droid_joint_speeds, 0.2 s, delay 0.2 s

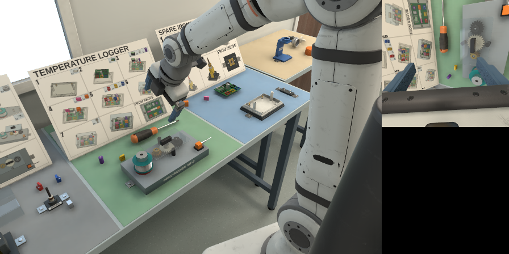R joints -20 3 122 -2 25 -90, 526 167 207, 48 16 -86, -80 -32 -50, 110. Torso joints 412. Camera -158 328 644, 75 -28 -60, -36 -93 -1

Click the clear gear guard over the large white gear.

done
